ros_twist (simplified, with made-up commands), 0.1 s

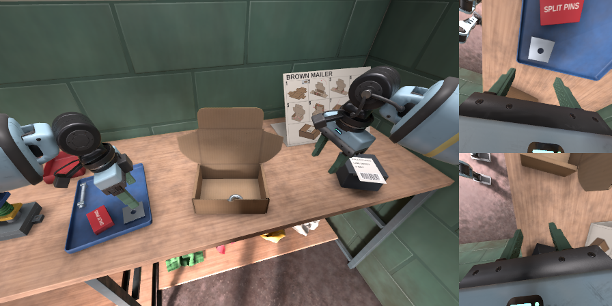R 559 -255 175, 9 11 -99, 90 41 13, 54. L 511 268 104, 10 -17 -98, 90 43 1, 78. Base. Head 0 40. Camera 172 0 526, 77 0 -64, 0 -100 0

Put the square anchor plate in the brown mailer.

right_twist: {linear: {x: 0.000, y: 0.000, z: 0.000}, angular: {x: 0.00, y: 0.00, z: 0.00}}
right_gripper: {position: 0.054}
left_twist: {linear: {x: -0.005, y: 0.025, z: -0.005}, angular: {x: 0.02, y: -0.02, z: 0.05}}
left_gripper: {position: 0.078}
cmd_vel: {linear: {x: 0.000, y: 0.000}, angular: {z: 0.00}}
head: {pan: 0.00, tilt: 0.00}
